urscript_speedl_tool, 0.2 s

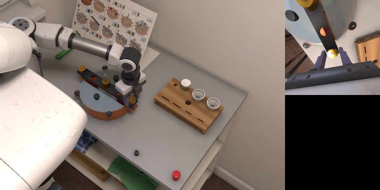R -37 1020 759, 0 100 0, 73 0 69, 42. Base. Camera 1949, 0 80 61, 100 -1 0

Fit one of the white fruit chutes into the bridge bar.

speedl(in_tool([-0.031, 0.033, -0.092, 0.00, 0.00, 0.06]), a=5)
rq_move(158)
set_base([0.000, 0.000, 0.00])
